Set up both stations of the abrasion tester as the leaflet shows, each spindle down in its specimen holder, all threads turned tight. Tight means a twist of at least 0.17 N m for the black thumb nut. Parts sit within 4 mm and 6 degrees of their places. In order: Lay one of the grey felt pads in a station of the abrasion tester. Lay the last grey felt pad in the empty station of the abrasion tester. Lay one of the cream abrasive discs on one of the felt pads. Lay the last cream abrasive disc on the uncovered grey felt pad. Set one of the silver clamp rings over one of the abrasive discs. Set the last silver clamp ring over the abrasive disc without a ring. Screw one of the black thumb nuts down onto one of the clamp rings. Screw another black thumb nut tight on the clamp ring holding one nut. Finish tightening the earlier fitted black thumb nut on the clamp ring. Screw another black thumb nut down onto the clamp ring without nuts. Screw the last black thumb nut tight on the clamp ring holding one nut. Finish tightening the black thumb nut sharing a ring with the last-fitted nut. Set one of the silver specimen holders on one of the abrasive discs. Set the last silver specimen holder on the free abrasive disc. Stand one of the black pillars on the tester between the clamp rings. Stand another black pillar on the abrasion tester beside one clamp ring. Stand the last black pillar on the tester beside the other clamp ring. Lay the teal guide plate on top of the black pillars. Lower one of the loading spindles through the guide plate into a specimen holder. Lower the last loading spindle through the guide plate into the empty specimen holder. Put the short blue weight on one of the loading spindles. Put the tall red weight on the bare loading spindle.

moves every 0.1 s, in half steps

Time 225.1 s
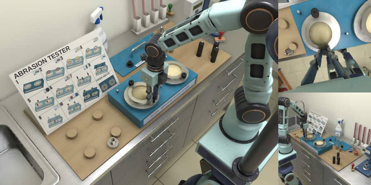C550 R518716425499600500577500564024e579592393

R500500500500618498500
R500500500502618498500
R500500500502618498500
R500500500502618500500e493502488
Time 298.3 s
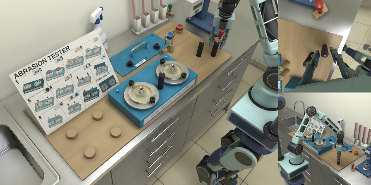C550 R610728528500600500596500472043e600605459

R500500500500500500460
R500500500500500500466
hold
hold
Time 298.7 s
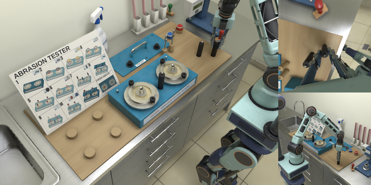C550 R610728528500600500596500472027e600605459

hold
hold
R498476498
R490454492
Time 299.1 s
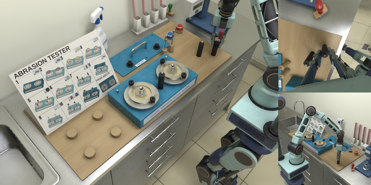C550 R609725528500600500596500472026e601604458

R469442473
R446442452
R429454437e511474428
R423468435
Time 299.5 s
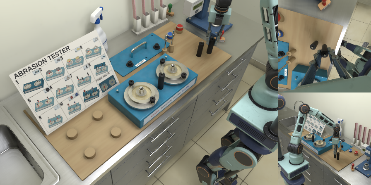C550 R597714517500600500596500472026e605598445

R416474440
R412474446
R406474454
R404474462500500500500
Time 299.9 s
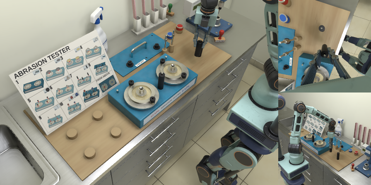C550 R577708506500600500596500472026e605596435

R399474472
R397474478
R395474486
R398476492e446528494
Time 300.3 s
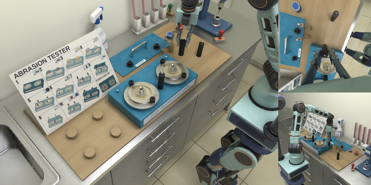C550 R555703502501600500596500472026e598599432

R404484496
R414492500
R444508502
R476520501
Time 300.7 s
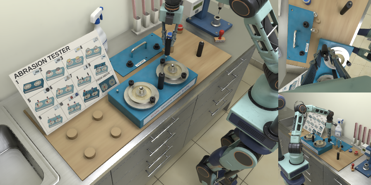C550 R539703501501600500596499472026e587606432

R496516502
hold
R500500500
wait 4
R500500496
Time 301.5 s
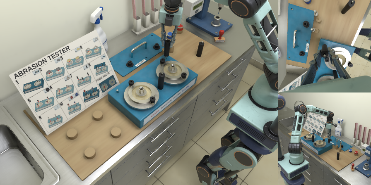C550 R539704501500600500596500472026e586607433

R498500494
R498506496
R500512498
R502516500
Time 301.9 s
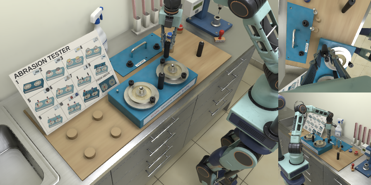C550 R539706501500600500596500472026e586607432

R500514500
hold
R500502500
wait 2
R500504500
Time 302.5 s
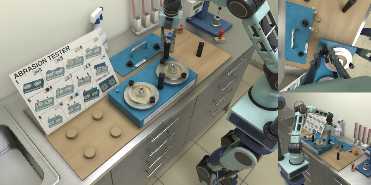C550 R539708501500600500596500472026e585607433

R500508500
R500512500
R500512500
hold
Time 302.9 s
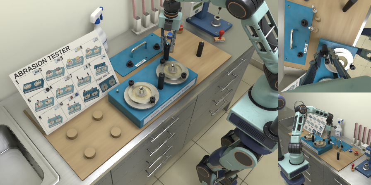C550 R539710501500600500596500472026e584608433

hold
hold
R500502500
hold
R500502500
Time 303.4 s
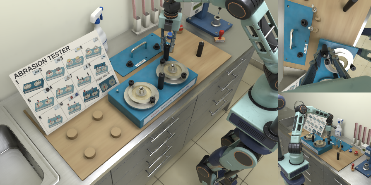C550 R539711501500600500596500472026e584608433

hold
hold
R500502500500500500517
hold
hold
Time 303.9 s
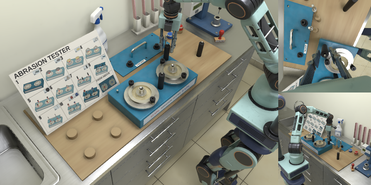C550 R539711501500600500596500472043e584608433

hold
hold
hold
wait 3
R502478500
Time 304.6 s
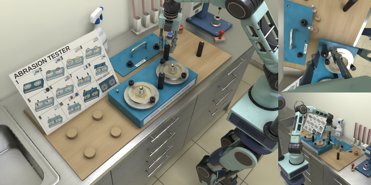C550 R539711501500600500596500472044e584608433

R506454502
R522432511
R539426522
R563446535
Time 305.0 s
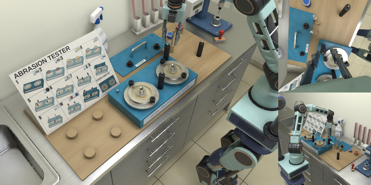C550 R543698503500600500596501472044e591603433

R580474543e529484513
R586502548
R586518548
R588528548
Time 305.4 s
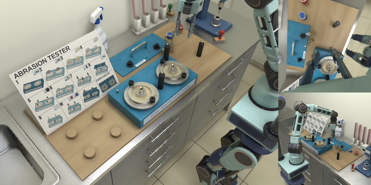C550 R561696513499600500596501472044e597600437

R588534548
R586536546
R584536546
R574538541
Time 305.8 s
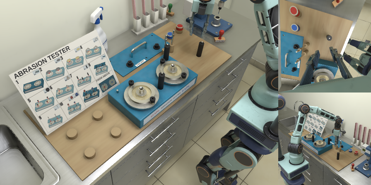C550 R580704523500600500596500472044e599601444

R561540533
R537538520
R516530509e485512513
R504516502
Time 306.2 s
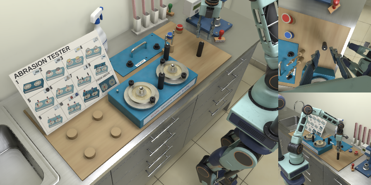C550 R589712528500600500596500472044e598603450

hold
R500500500
hold
hold
hold
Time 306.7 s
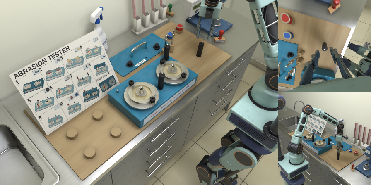C550 R589713528500600500596500472044e597603450

hold
R500516500
R500536500
R498550498
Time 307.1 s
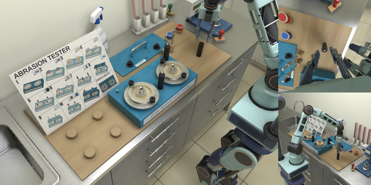C550 R589718528500600500596500472044e596605451

R498554500
R500544500
R500532500
R500522500500502500500
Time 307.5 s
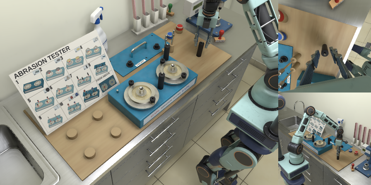C550 R589727528500600500596500472044e593608455

R500516498
R500508500
R500502500
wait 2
R500500500500500500460
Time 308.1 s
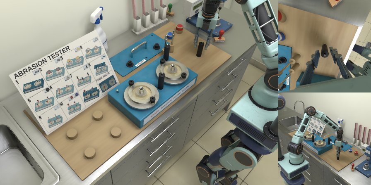C550 R589728528500600500596500471044e592609456

R500500500500500500460
R500500500500500500460
R500500500500500500464
hold
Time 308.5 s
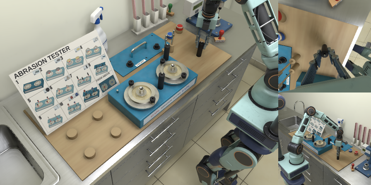C550 R589728528500600500596500471027e592609456

hold
hold
hold
R500474500
R500446500
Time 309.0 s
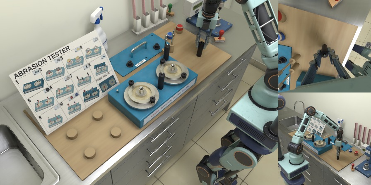C550 R589727528500600500596500471027e593608455

R498416500
R496398498e530470463
R486392491e530472459
R475396481e530474459
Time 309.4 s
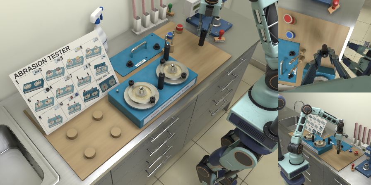C550 R588706527500600500596500471027e599601447

R455408466e526476457
R440424453
R426440445
R418456439
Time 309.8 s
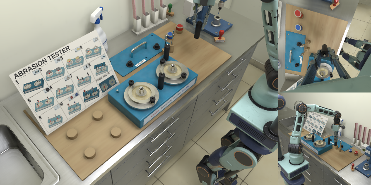C550 R576689518500600500596500471027e604597438

R415472436
R411482434
R411490432
R411496434e475508471
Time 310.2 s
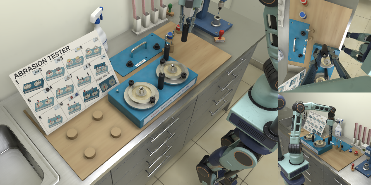C550 R557684503500600500596500471027e603597431

R411500432e469512473
R411502432e469514475
R413502434e467518477
R413502434
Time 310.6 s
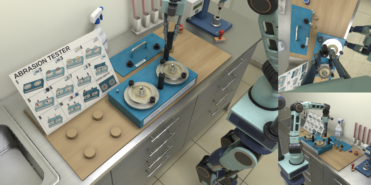C550 R537684489500600500596500471027e596600426

R411502432
R411502432
R411502432
R411502434
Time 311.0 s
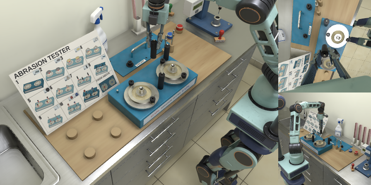C550 R518685474500600500596500471027e587606421

R411502434
R411502434
R413506434e447550486
R413512434
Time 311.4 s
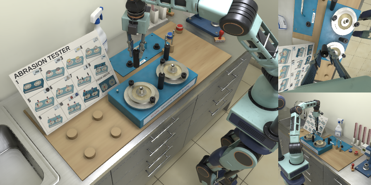C550 R498685459501600500596499471027e575616419

R415526436
R420542441
R438562455
R459572470
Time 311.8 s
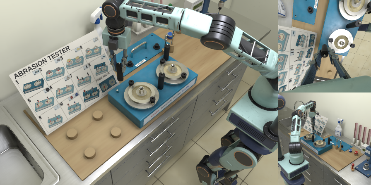C550 R482694447501600500596499471027e564629419

R479560485
R494540494
R500520500
hold
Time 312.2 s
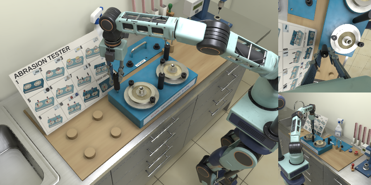C550 R479704445500600499596500471027e562633417

hold
hold
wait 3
R502498498
R502500496
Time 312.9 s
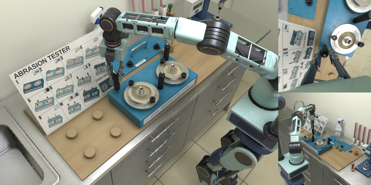C550 R479704444500600500596500471027e562633417

R502500494502498500500
R502502496
R502506498
R502510500
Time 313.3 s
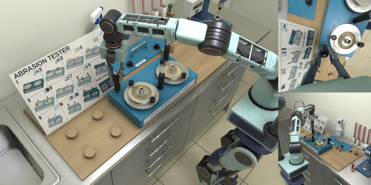C550 R479705444500600500596500472027e563632416

R500514498
R500514498
hold
hold
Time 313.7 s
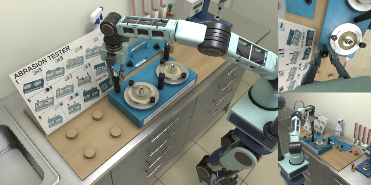C550 R479708444500600500596500472027e562632415

hold
R500504500
R500510500
R500514500
R500512500
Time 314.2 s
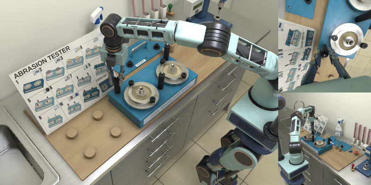C550 R479710444500600500596500472027e562633415

hold
hold
hold
R500500500500500500517
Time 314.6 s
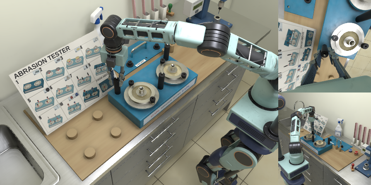C550 R479711444500600500596500472027e562633415

hold
hold
hold
hold
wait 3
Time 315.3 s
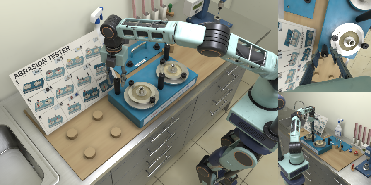C550 R479711444500600500596500472044e562633415

R500478500
R502456504
R509442524500504502500
R514446549500510502500
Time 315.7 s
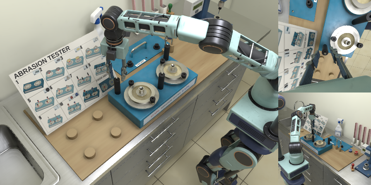C550 R480701447499600501595501470044e563631417

R521474573500512504500e511482520
R526506589502514504497
R528520595502516506500
R528522599504516506500
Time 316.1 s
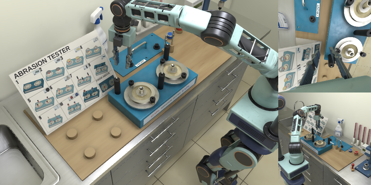C550 R486702466495600501591505460041e566627422

R530522597504518506500
R528522595504518506500
R528522595506518506500
R528522595506520506500
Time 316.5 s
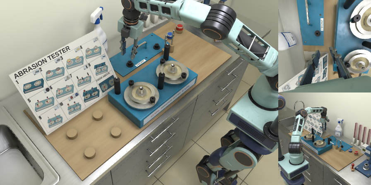C550 R492707487491599505585510448041e567626429

R528522595506520506500
R528522597506518506500e497510532
R530522597506518506500e495514536
R528522595506516506500e496514540
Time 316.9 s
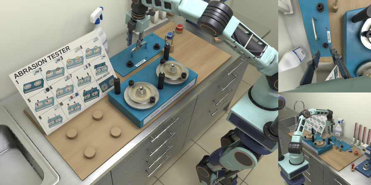C550 R498712508488599510576516437041e566628437

R528522595504516506500e496518546
R528522595504514504497
R526526585504512502500
R521530571504508502500
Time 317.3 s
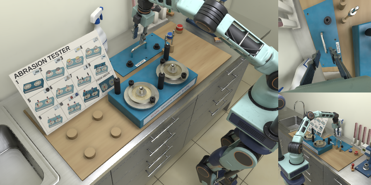C550 R504717528486598514569519430038e565633448

R512532541504506502500
R503528514502502502500
R500516500
hold
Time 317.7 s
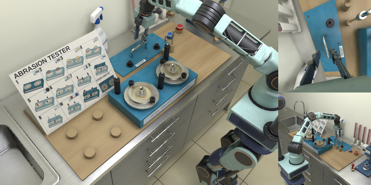C550 R505722531486598515568521429038e565635451

hold
hold
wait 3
R498522500
R498542500
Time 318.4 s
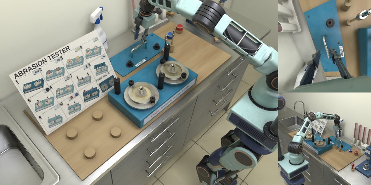C550 R505723531485598515568521429038e565636451

R498550500
R500540500
R500530500
R500522500
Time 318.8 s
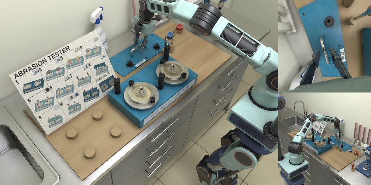C550 R505732531486598515568521429038e563639452

hold
hold
hold
hold
R500500500500500500462
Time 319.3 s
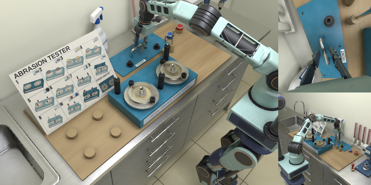C550 R505734531486598515568521429038e563640452

hold
hold
hold
hold
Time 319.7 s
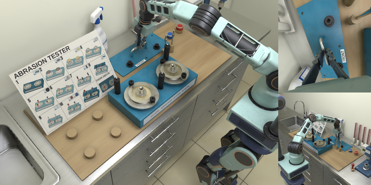C550 R505734531486598515568521429011e563640452

hold
hold
hold
hold
R498478500
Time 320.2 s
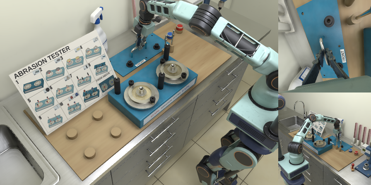C550 R505734531486598515568521429011e563640452

R498452500
R498414502
R502386500
R502378500
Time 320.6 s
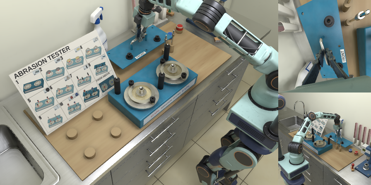C550 R505716531486598515568520429011e566634451

R502382498e516470495
R506390490e516470489
R513392479e523458481
R526400461e530446463
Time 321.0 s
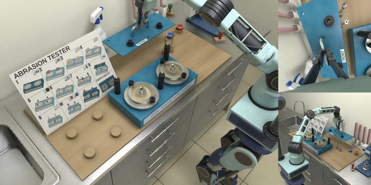C550 R507694528486598515568521429011e570627449

R536414445e536436447
R545434430
R551450420
R558468414
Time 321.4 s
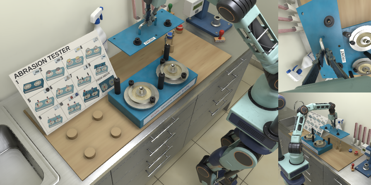C550 R517682513485598516567522429011e579612435

R556480412
R542490408
R526496403
R504498400
